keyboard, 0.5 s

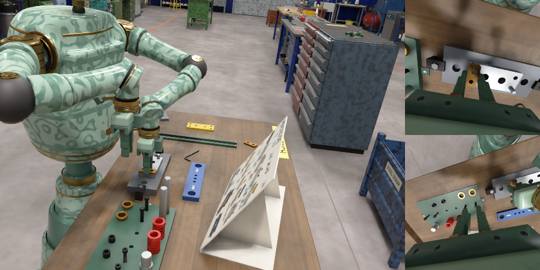R -168 458 863, 1 100 -1, 16 0 99, 19. L -131 606 1028, 0 100 0, 11 0 99, 25. Base. Camera 663, 4 42 91, 100 -9 0

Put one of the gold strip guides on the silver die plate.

L> z10
